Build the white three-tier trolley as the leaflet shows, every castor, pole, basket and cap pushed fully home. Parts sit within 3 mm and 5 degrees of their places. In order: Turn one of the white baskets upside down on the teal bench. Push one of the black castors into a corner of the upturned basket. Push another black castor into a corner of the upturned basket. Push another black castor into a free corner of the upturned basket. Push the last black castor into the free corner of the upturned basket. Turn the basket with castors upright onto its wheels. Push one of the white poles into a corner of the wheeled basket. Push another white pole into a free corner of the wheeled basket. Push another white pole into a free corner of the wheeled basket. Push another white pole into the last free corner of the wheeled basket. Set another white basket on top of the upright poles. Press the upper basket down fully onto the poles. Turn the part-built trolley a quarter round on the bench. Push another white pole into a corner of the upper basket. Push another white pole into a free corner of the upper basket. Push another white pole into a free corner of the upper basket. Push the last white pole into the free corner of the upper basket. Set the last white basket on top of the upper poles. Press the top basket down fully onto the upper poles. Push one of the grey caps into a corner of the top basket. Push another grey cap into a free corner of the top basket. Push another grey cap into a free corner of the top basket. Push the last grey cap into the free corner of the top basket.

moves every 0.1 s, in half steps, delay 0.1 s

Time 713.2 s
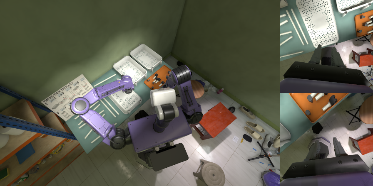C564 R559775390496598517597500526044e552643349 L472740374495599515597501523033e413659310

B498500410
B497500408
B497500407
B498500406
B498500407
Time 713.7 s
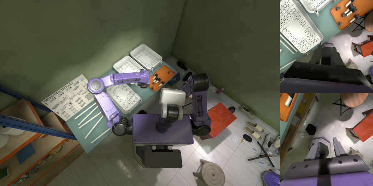C564 R590775375500598517600500498044e574643336 L502740384500599516600501496033e429659341

B498500409
B498500412
B498500414
B498500418
B498500422
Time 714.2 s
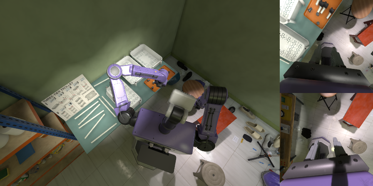C564 R620775347506598516594500465044e591643318 L540740384505599515593501463033e455659367

B498500427
B498500432
B498500438
B498500444
B499500450
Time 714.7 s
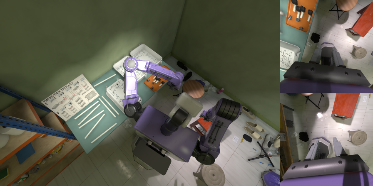C564 R634775324509598515584500446044e600643299 L564740378508599514582501443033e480659380

R499500502 B499500457
L499500502 B499500465
B499500473
B500500481
R497498500 L497500500 B500500489
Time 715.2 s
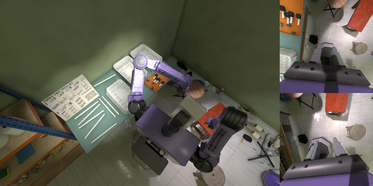C564 R640775307512598513575500434044e603643288 L579740370510599512573501432033e496659385

R498498503 L497500500 B501500496
B508500498
R499500502 B519500498
B531500496
L507504507 B542500495
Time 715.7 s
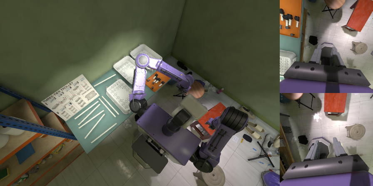C564 R643774308512598513574500432044e605643289 L583739372511599513572501430033e500659388

B552500493
L504502505499500502500 B561499491
B567499489
B571499489
B573499491
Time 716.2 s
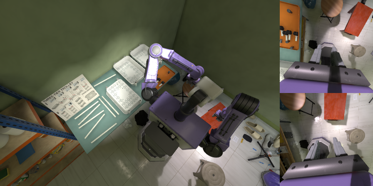C564 R663774325512598512571500430044e623643306 L605739392511599512570501428033e521659408

B574499489
B572499489
B568499490
B562500491
B554500492
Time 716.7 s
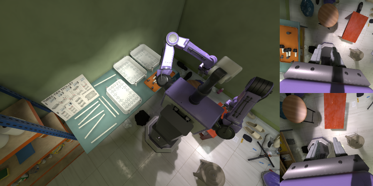C564 R690775346513599512569500427044e648643328 L634740415511599511567501426033e550659434

B545500493
B534500493
B523500496
hold
B503500504
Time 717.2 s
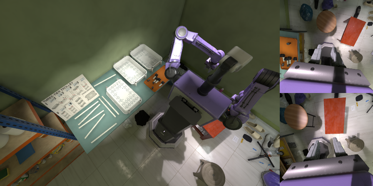C564 R704775357513599511567500426044e663643341 L649740426511599511566501424033e568659449

B499500514
B500500527
R499500504 B499500539
R501500506500498500500 L501502506 B500500550
R499500504 B500500560
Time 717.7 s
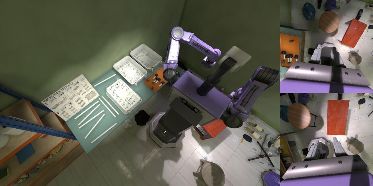C564 R701775366512598513573500432044e663643346 L641739430510599512571501430033e561659448

L496500499500498500500 B500500569
R497498500 L496500499 B500500576
B500500581
B500500585
L499500502 B500500587
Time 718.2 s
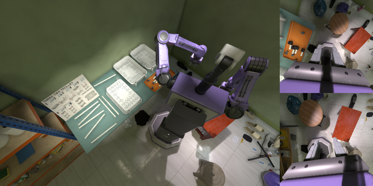C564 R689774394508598516588500453044e658643364 L615740441507599514587501450033e534659439

B500500586
B500500584
B500500581
B500500576
B500500568
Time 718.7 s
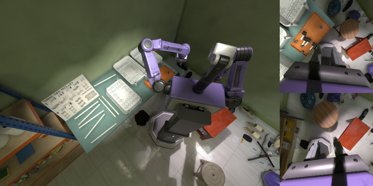C564 R666774421504598517598500480044e645643384 L582740445503599515597501477033e505659420

B500500559
L503498500 B500500549
B500500538
R503500500 B500500527
L504500501 B500500514
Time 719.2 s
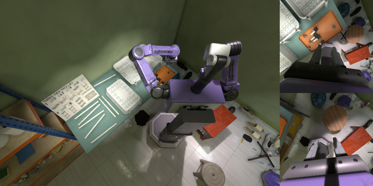C564 R649774434501598518600500498044e634643394 L562739443500599516600501495033e490659403

R504500498 L504500501500502500500
hold
hold
hold
hold
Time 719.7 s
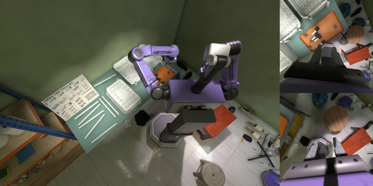C564 R648775434500598518600500499044e633643395 L561739443500599516600501496033e488659400

L499500502500500500503
L499504504497502500500
L499512509494504501500
L495528518488510504500
L489548526481516506500
